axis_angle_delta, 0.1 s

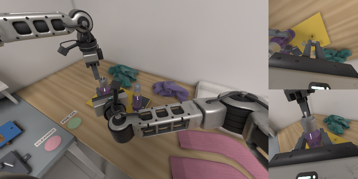R 402 220 1002, 75 64 -15, 65 -76 0, 43. L 461 287 1019, 0 0 -100, 81 59 0, 14. Base. Head 15 42. Camera 121 21 1289, 72 19 -67, 25 -97 0

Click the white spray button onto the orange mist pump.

right position: 0.0 0.0 0.0; gripper: 3.3
left position: -1.3 -1.4 5.1; rotation: 0.11 0.01 0.99 4.6; gripper: 1.0
base: 0.0 0.0 0.0
head: 0.0 -0.2
